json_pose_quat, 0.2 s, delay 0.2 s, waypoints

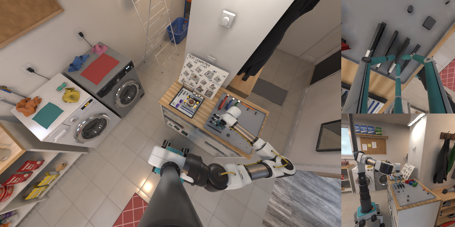R 459 -283 39, 0 0 -100, -98 20 0, 22, tips 0 -16 199, 15 9 199, -15 9 199. Base. Camera 35 11 1066, 34 14 -93, 37 -93 -1
{"arm": {"position": [0.459, -0.283, 0.039], "rotation": [0.000, -0.631, 0.776, -0.001], "gripper": 0.022, "thumb": [0.000, -0.016, 0.199], "index": [0.015, 0.009, 0.199], "middle": [-0.015, 0.009, 0.199]}, "base": [0.000, 0.000, 0.000]}

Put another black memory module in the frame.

{"arm": {"position": [0.458, -0.283, 0.039], "gripper": 0.008, "thumb": [0.000, -0.008, 0.199], "index": [0.011, 0.006, 0.199], "middle": [-0.009, 0.006, 0.199]}}
